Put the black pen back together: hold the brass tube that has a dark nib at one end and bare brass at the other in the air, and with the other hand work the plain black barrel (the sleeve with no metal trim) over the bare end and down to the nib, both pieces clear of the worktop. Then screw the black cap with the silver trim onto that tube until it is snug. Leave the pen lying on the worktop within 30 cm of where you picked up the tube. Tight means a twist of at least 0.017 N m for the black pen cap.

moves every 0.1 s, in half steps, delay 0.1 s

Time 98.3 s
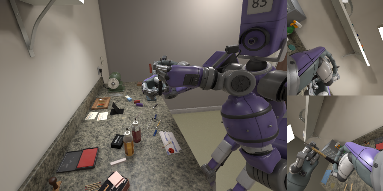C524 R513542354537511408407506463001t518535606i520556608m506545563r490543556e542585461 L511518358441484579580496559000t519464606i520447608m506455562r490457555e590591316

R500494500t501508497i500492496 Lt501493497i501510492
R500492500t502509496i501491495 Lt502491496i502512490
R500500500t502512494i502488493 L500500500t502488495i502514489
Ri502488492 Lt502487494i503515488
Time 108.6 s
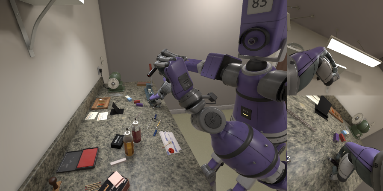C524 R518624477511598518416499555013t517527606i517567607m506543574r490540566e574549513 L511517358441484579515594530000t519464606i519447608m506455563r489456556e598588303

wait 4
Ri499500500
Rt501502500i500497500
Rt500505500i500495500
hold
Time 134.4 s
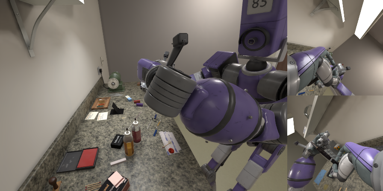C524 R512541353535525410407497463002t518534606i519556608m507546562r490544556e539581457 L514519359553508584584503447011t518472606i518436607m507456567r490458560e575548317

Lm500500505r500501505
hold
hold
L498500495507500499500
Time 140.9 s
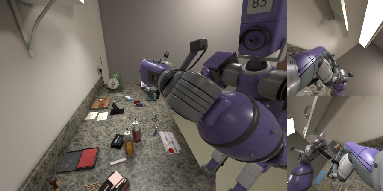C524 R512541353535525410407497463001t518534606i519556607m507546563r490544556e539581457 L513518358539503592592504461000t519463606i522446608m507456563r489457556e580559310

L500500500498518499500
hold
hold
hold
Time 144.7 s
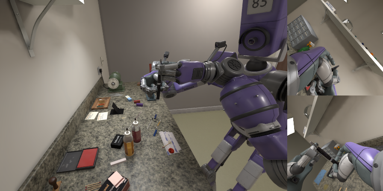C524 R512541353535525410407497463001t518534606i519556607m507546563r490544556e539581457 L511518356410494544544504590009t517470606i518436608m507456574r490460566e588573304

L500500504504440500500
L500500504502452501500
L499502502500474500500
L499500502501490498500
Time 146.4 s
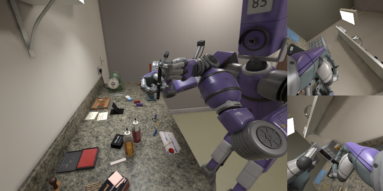C524 R512541353535525410407497463001t518534606i519556607m507546563r490544556e539581457 L510518355400493504504501600000t517465607i519445609m507456574r490460566e575567322

L500500500500504500500t501491495m500500497r500500497e503496490
L498500499497524501500t501490495i502509495m500500497r500500497e520510465
L497500496496548500500m500500497
Rt502507497 L498500495494566499500m500500497r500500497e562534417
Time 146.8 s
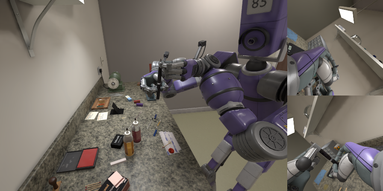C524 R512541353535525410407497463001t518534606i519556607m507546563r490544556e539581457 L510518356401493511511502599000t518464605i520446607m507456570r490460562e577567319

L500500496494578499500m500500497r500499497
L499500497494582499500m500500497e588512403
L501502498492582498500t501490495m500500497r500499497
L502500496494574499500
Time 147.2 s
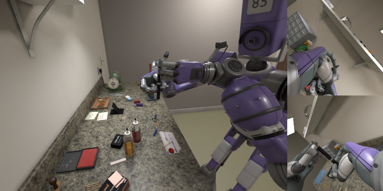C524 R512541353535525410407497463002t518534606i519556607m507546563r490544556e539581457 L510519358421495561560505580000t518464605i522446607m507456567r490459559e591573301

Rt502509496 L503498495496562500500m500499497r500499498
Rt502511495i501489493 L501496494499536502500
Rt502508496i501492495
Rt502508497
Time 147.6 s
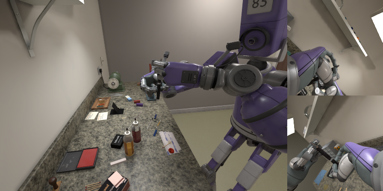C524 R512541353535525410407496463002t518534606i519556607m507546563r490544556e539581457 L512519358453498588588507547000t518464606i522446607m507455563r490458556e602567290

Rt502510496i502490495
Rt502512494i502488493
Rt502511495i502489494
Rt501507497i500492495m500500499
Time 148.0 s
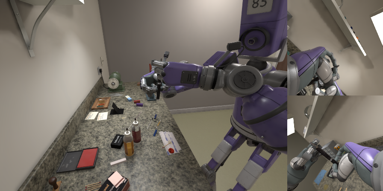C524 R512541353535525410407496463001t519534606i520556608m507546563r490544556e539581457 L512518358454498589588507546000t518464606i522446607m507455563r490458556e603567289

Ri498491495
Rt501511495i497489492 L498502499498504499500
Rt501510495i500490493 L499502502498518499500e512472486
Rt502508496i501492495 L497502501498530499500t502490494r500499500e513464484
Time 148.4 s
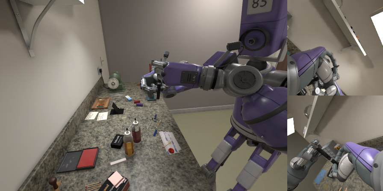C524 R512541353535525410407497463002t518534606i519556607m507546562r490544556e539581457 L511519358455498589589507545000t518464606i522446607m507455563r490458556e603566289

Rt502510495i502490494m500500501 L497500496496536498500e496486500
Rt503512494i503489493 L496500495496542498500e468522527
Rt502511495i502489494 L497500501496550500500
Rt502508497i502492496 L498500504496556503500
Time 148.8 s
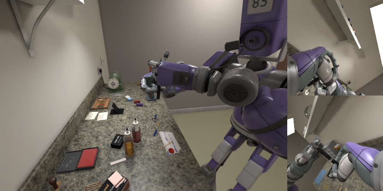C524 R512541353535525410407496463001t518534606i519556607m507546563r490544556e539581457 L512519358479501598597506521000t519464606i522446607m507455563r490457556e601564290

L499498502495562502500
L499498502496568500500
Ri501492495 L499498502496562500500
L498500504496554500500
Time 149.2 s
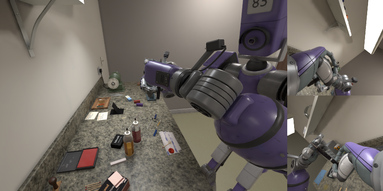C524 R512541353535525410407496463002t519534606i520556608m507546563r490544556e539581457 L513519358523504597597506477000t519464606i522446607m507455563r490457556e587563302

L499500502496544500500
L502500501497526501500
hold
Rt501510495i501490494 Lt502489494i498509496
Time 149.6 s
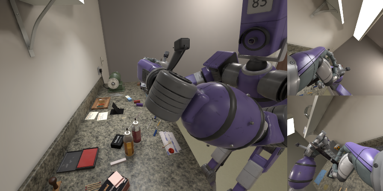C524 R512540353535525410407496463002t519534606i519556607m507546563r490544556e539581457 L514519358553506585584506447000t519463605i522446607m507455563r490457556e576549316

Rt502512494i502489493
Rt502514493i503487492
Rt502516492i503486491
Rt503518490i504484489
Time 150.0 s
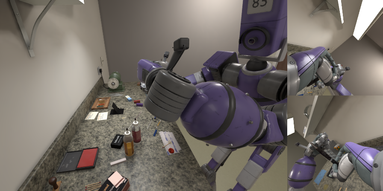C524 R512541353535525410407496463002t518534606i519556607m507546563r490544556e539581457 L514519358553506585584506447000t519463605i519446608m507455563r490457556e576549316

hold
Ri504483488 Lt502492496i502507496
Lt501497499i501503499
Lt500501500i499500500
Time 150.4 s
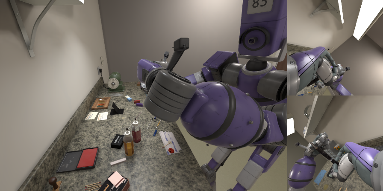C524 R512541353535525410407496463001t518535606i519556607m507546563r490544556e539581457 L514519358553506585584506447000t519463605i519446608m507455563r490457556e576549316

Li499499500
Lt499502500i499498500
Lt500503500i500497499
Lt500506501i499494500m500500501r500500501
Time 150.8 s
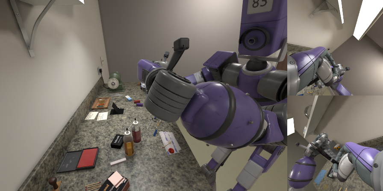C524 R512541353535525410407496463001t518535606i519556607m507546563r490544556e539581457 L514519358553506585584506447000t519464605i519444609m507455563r490457556e576549316

Lt499507501i499491499m500501505r500502505
Rt502513493i503486491m500500499 Lt499504501i499493500m500501506r500503506
Rt501509496i502490494r500500499 Lt499501500i500497500m500500506r500502507
Rt501506497i502492495 Lm500500506r500501505
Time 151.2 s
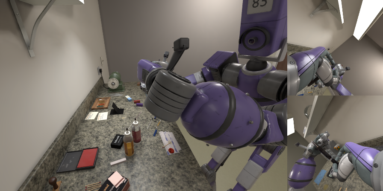C524 R512541353535525410407497463001t519535605i519556607m507546563r490544556e539581457 L514519358553506585584506447011t518471606i518436608m507456567r490459560e576549316

Lm500500505
Rt501507497 Lr500500502
Lm500500502
hold
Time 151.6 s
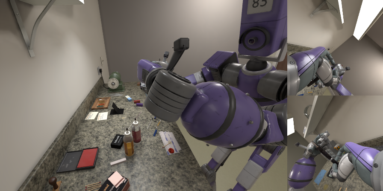C524 R512541353535525410407497463001t519534606i520556607m507546562r490544555e539581457 L514519358553506585584506447010t518471606i518435608m507456573r490460565e576549316

hold
L500500500500484500500e520530465
L500500500502464501500
L504502497504448500500
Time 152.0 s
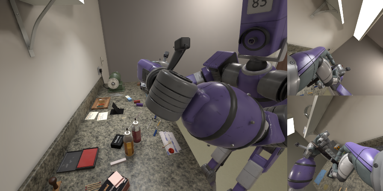C524 R512541353535525410407497463002t519534606i520556607m507546562r490544555e539581457 L514519358549506587587506451010t518471606i518435608m507456574r490460566e577551313

L504500497504438500500
L503500499504432500500e586538420
L504500502504426500500
L506498501505436503500
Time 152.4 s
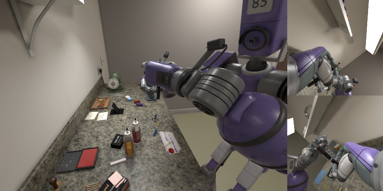C524 R512541353535525410407497463002t519534606i520556607m507546562r490544555e539581457 L512519358507504600600506492010t518471606i518435608m507456574r490460566e592564296

L508496502505454503500
L503498504504464502500
L502500505502466501500e509502496
L503500504502462501500e485542517
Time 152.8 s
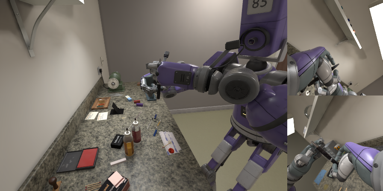C524 R512541353535525410407497463002t519534606i520556607m507546562r490544555e539581457 L512519358469502595595507531010t518471606i518435608m507456574r490460566e605557286

L499498502504450500500e459570540
L496498498506438501500
L497496496506428501500
L499496497506422501500
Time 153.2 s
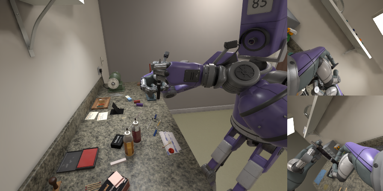C524 R512541353535525410407497463002t519534606i520556607m507546562r490544555e539581457 L511519358438500578578507562010t518471606i518435608m507456574r490460566e599568292

L500496500506422501500
L499498502506428501500e422476586
L499500502507434499500
L499502502505442498500
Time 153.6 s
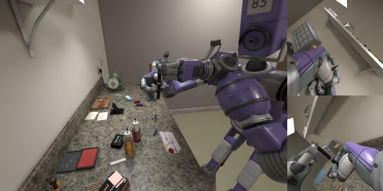C524 R512541353535525410407497463002t519534606i520556607m507546562r490544555e539581457 L510518356406496534534504594010t518471606i518435608m507456574r490460566e583568309

L499502502503460499500e466472552
L499500502501480498500
hold
L498502499
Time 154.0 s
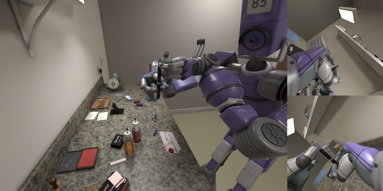C524 R512541353535525410407497463002t519534606i520556607m507546562r490544555e539581457 L510518355400495505505501600010t518471606i518435608m507456574r490460566e575563320

hold
hold
hold
Lt499495500i500505500
hold
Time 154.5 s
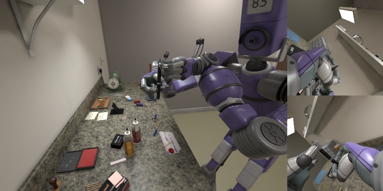C524 R512541353535525410407497463002t519534606i520556607m507546562r490544555e539581457 L510518355400496505505501600010t518471606i518436608m507456574r490460566e575563320

Lt500496500i501505500
Li501505500
Lt501499500i501505500
Lt500498500i500505500
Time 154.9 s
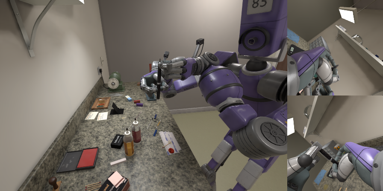C524 R512541353535525410407497463002t519534606i520556607m507546562r490544555e539581457 L510518355400496505505501600002t518466606i519442608m507456574r490460566e575563320

Lt500497500i500505499
Lt500498499i500503498
Lt501494496i502506495m500500497r500500497
Lt501490494i502509493
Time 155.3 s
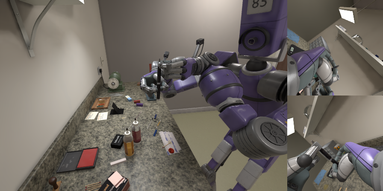C524 R512541353535525410407497463002t519534606i520556607m507546562r490544555e539581457 L510518355400496505505501600000t518465607i519445608m507456574r490460566e575563320

Lm500500497r500500497
Lt501490495i502510495m500500497r500500497
Lt501491496m500500497
Lm500500497r500500497
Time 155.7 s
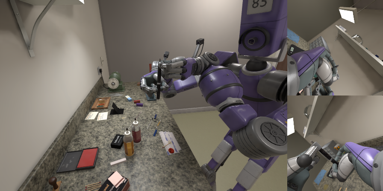C524 R512541353535525410407497463002t519534606i520556607m507546562r490544555e539581457 L510518355400496505505501600000t518464605i519446607m507456570r490460562e575563320

Lm500500497r500499497
hold
Lm500500497r500499497
hold
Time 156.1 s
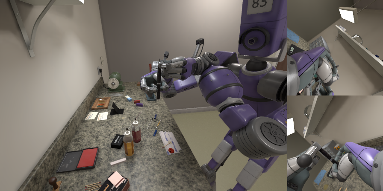C524 R512541353535525410407497463002t519534606i520556607m507546562r490544555e539581457 L510518355400496505505501600000t518464605i519446608m507456566r490459558e575563320

Lm500500497r500499498
L500502500500510500500
L499502497498532499500
L498500495498556499500e550532429
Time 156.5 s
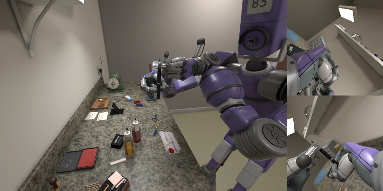C524 R512541353535525410407497463002t519534606i520556607m507546562r490544555e539581457 L509518356401496511511501599000t518464605i519446608m507456563r490458556e575564319

Rt500507497m500500501r500500501 L498500495498572499500
L499502497496580500500e583528408
L498504499496584500500
Rt500508496i501491494 L501502498496578498500
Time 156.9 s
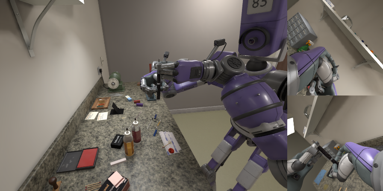C524 R512541353535525410407497463002t518534606i520556607m507546563r490544556e539581457 L509519357420498559559504580000t518464605i519446608m507456563r490458556e588570303

Rt501510495i501489493 L502500496498572499500e567472435
Rt502512494i502487492 L501498494499554502500
Rt502514493i502486491 L499498493
Rt502516492i502484490 L499498497500506500500
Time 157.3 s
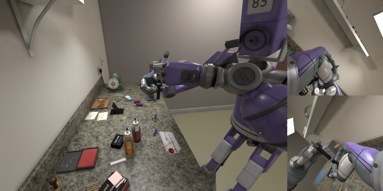C524 R512541353535525410407497463001t518534606i519556607m507546563r490544556e539581457 L511519358453499588588505547000t518464605i519446608m507456563r490458556e601566290

Rt502514493i503486491
Rt501510495i502489493m500500499 L500500500
Rt501507497i502492495
hold
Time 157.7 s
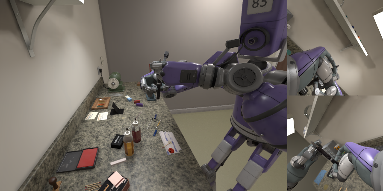C524 R512541353535525410407497463001t519534606i522556608m507546562r490544556e539581457 L511518358454499589589505546000t518464605i519446608m507456563r490458556e602565289

Rt500509496i498490493
hold
Rt500507497i500492495 L500502500500510500500
Rt501507497 L498502499498526499500
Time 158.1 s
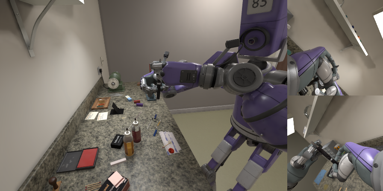C524 R512541353535525410407497463001t518534606i520556608m507546562r490544556e539581457 L511518358455499589589504545000t518464605i519446608m507456563r490458556e602565289

Rt501509496i501491494m500500501 L496502498498538499500e496488500
Ri502490494 L496500495498548499500e468522527
Rt501508497i501492495 L496500498498556499500
Rt501510496i501490494 L497500501498560499500
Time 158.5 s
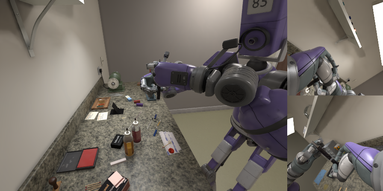C524 R512541353535525410407497463002t518534606i519556607m507546563r490544556e539581457 L511519358483501599599503517000t518464605i519446608m507456563r490458556e600565290

Rt501509496i502491495 L499498502497562501500
L498498504497566501500
Rt502508496i502492495 L498500504497562501500
Rt501508496 L498500504497550501500
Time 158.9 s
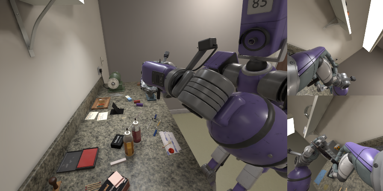C524 R512540353535525410407496463002t518534606i519556607m507546563r490544556e539581457 L512518358530502595595503470000t518464605i519446608m507456563r490458556e585563303

L498500499498540499500
L501500498498528499500
hold
hold
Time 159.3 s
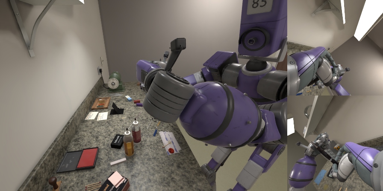C524 R512541353535525410407497463002t518534606i520556607m507546563r490544556e539581457 L513518358554503584584503446000t518464605i519446608m507456563r490458556e575548317

hold
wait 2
Lt500494497i501507496m500499500r500499500
Lt500499499i500502499m500499500r500499500
Lt500501500i500499500m500501500r500501500
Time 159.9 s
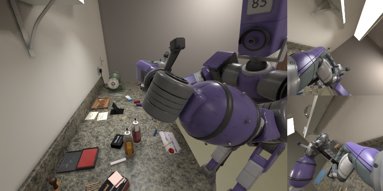C524 R512541353535525410407497463002t518534606i520556607m507546563r490544556e539581457 L513518358554504584584503446000t518464605i519446608m507456563r490458556e575548317

Lt500501500i500498500m500501500r500501500
Lt500502500i500498500
Lt500503501i500498500
Lt500507501i499492500m500500503r500501502
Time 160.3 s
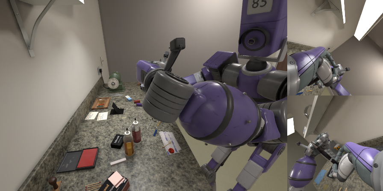C524 R512541353535525410407497463002t518534606i520556607m507546563r490544556e539581457 L513518358554504584584503446000t517465606i519444608m507456563r490458556e575548317

Lt500504500i499492499m500500506r500501505
Lr500501507
Lm499500506r500501506
Lm499500505r500501505
